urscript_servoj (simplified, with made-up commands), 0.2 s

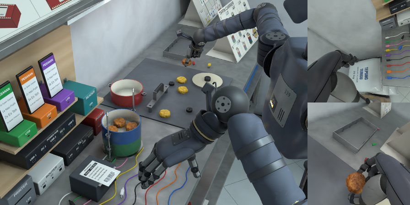R joints 83 107 -116 80 50 -47 113, 245 -812 81, 25 -7 -97, -30 -95 0, 29, tips 15 16 124, 15 76 125, 6 44 69, -10 41 61, -22 40 55. L joints 75 61 -42 123 71 -102 50, 475 269 375, 0 0 -100, -100 0 0, 96, tips 15 12 123, 21 -106 124, 4 -106 125, -13 -107 122, -28 -104 102. Torso joints 785. Base. Camera 575 861 973, -8 -82 -56, -100 8 2
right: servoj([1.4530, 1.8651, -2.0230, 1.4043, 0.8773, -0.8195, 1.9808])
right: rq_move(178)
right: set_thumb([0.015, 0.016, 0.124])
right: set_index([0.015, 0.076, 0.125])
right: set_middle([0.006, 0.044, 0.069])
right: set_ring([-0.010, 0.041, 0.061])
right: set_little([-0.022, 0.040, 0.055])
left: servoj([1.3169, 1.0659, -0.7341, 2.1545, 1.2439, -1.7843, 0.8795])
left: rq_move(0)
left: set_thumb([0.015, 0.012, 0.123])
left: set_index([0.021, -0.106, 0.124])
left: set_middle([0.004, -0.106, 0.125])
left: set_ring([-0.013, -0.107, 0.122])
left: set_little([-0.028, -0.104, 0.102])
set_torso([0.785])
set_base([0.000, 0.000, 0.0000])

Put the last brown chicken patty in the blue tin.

right: servoj([1.4465, 1.9030, -1.9143, 1.4838, 0.8818, -0.8808, 1.8839])
right: rq_move(218)
right: set_thumb([0.015, 0.020, 0.124])
right: set_index([0.016, 0.071, 0.125])
right: set_ring([-0.010, 0.041, 0.062])
left: servoj([1.3160, 1.0666, -0.7340, 2.1534, 1.2437, -1.7829, 0.8782])
